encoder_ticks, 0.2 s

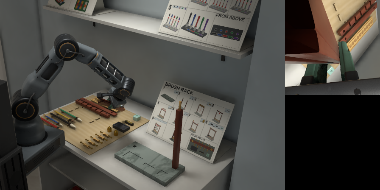R joints 47 32 104 -140 -70 -39, 418 -221 194, 26 62 -74, 42 62 66, 22. Torso joints 496. Base. Camera -915 -1003 986, 82 37 -43, 42 -91 2
2588,2409,3228,458,1247,1606,22,496,0,0,2048

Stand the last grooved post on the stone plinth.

2621,2413,3198,436,1208,1713,0,496,0,0,2048
